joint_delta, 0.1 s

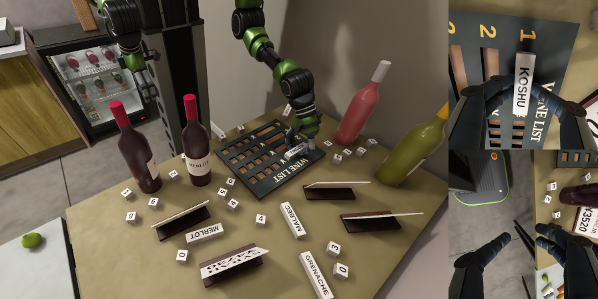R joints -2 -61 144 0 -104 2, 111 -222 1015, 33 -1 -95, 95 0 33, 37, tips 0 -28 146, 12 26 146, -12 26 146. L joints -13 -3 85 -12 -43 -162, 496 141 860, 1 0 -100, 100 -1 0, 19, tips 0 17 144, 12 -19 146, -12 -19 146. Torso joints 800. Base. Camera 764 -369 1389, -57 41 -72, 58 81 -1

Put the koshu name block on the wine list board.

R499500500500500501501t500500500i500501501m500501501 L500501497499503501485t500484494i500514495m500514495
